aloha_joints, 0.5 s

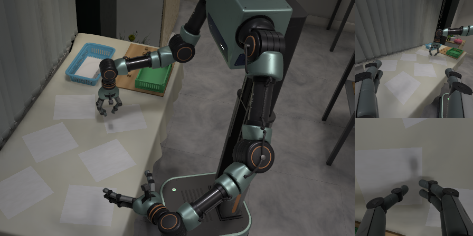R joints 15 -4 66 -4 -80 -2, 488 -199 805, 0 0 -100, 100 7 0, 21, tips 0 -20 145, 12 18 146, -12 18 146. L joints 8 43 57 122 -86 -16, 490 382 1027, 38 -89 -23, -92 -40 1, 126, tips 0 75 145, 12 -74 147, -12 -74 147. Torso joints 873. Base. Camera 627 1152 2064, -24 -69 -68, -97 23 11
[0.141, 0.744, 0.988, 2.121, -1.497, -0.273, 1.00, 0.000, 0.075, 0.145, 0.012, -0.074, 0.147, -0.012, -0.074, 0.147, 0.256, -0.078, 1.150, -0.072, -1.404, -0.040, 0.17, 0.000, -0.020, 0.145, 0.012, 0.018, 0.146, -0.012, 0.018, 0.146, 0.873, 0.000, 0.000, 0.000]

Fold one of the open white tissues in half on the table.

[0.143, 0.744, 0.987, 2.120, -1.498, -0.273, 1.00, 0.000, 0.075, 0.145, 0.012, -0.074, 0.147, -0.012, -0.074, 0.147, 0.280, -0.073, 1.048, -0.068, -1.325, -0.032, 0.17, 0.000, -0.020, 0.145, 0.012, 0.019, 0.146, -0.012, 0.019, 0.146, 0.873, 0.000, 0.000, 0.000]
